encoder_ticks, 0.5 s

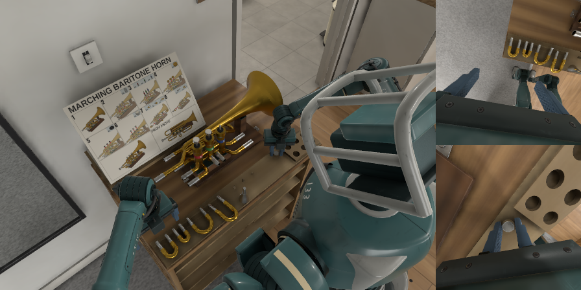R joints 84 47 -116 104 -102 62 -79, 417 -221 20, 0 0 -100, -64 -77 0, 26. L joints 130 77 -123 125 -80 90 -135, 349 329 247, 1 0 -100, 0 -100 0, 110. Torso joints 356. Base. Camera -20 396 1037, 48 -37 -80, -64 -77 -3
3005,2582,733,3233,884,2756,1146,26,3530,2928,647,3468,1140,3073,512,110,356,0,0,2048

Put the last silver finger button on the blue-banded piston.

3043,2584,752,3254,918,2796,1112,17,3530,2928,647,3468,1140,3073,512,110,356,0,0,2048
